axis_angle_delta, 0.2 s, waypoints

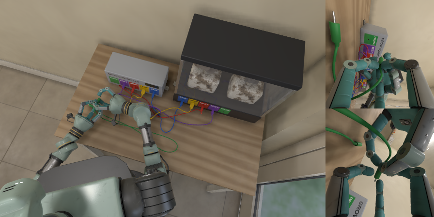R 532 -50 98, 57 80 -18, 10 14 98, 28, tips 0 -22 132, 18 11 132, -19 10 133. L 512 -46 91, 73 -68 5, 45 53 72, 6, tips 0 12 133, 8 -5 133, -10 -6 133. Base. Camera 33 -214 1101, 35 -12 -93, -24 -97 4

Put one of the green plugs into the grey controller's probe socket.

right position: -0.2 -0.4 0.1; gripper: 2.8; thumb: 0.0 0.0 0.0; index: 0.0 0.0 0.0; middle: 0.0 0.0 0.0
left position: 0.0 0.0 0.0; gripper: 0.0; thumb: 0.0 -1.5 -1.1; index: -1.9 1.1 -1.9; middle: 1.9 1.1 -1.9
base: 0.0 0.0 0.0
